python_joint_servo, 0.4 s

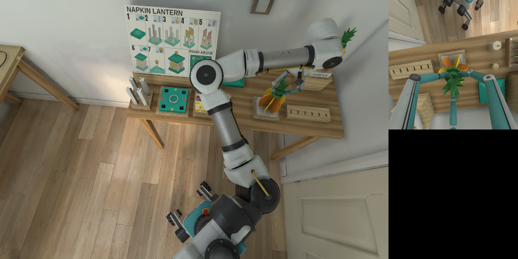R joints 120 11 69 114 66 98 48, 285 -637 183, 0 1 -100, 100 5 0, 25, tips 0 -18 199, 16 9 199, -17 10 199. Torso joints 201. Base. Camera 193 -46 893, 27 -23 -93, -66 -75 0
arm.servo_j([2.093, 0.186, 1.200, 1.983, 1.153, 1.714, 0.830])
arm.gripper.move(0.025)
arm.move_thumb(0.000, -0.018, 0.199)
arm.move_index(0.016, 0.009, 0.199)
arm.move_middle(-0.017, 0.010, 0.199)
torso.move(0.201)
base.move(0.000, 0.000, 0.000)

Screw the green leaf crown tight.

arm.servo_j([2.065, 0.193, 1.188, 1.990, 1.175, 1.738, 1.921])
arm.gripper.move(0.010)
arm.move_thumb(0.000, -0.002, 0.194)
arm.move_index(-0.004, 0.000, 0.192)
arm.move_middle(0.003, -0.005, 0.190)
torso.move(0.202)
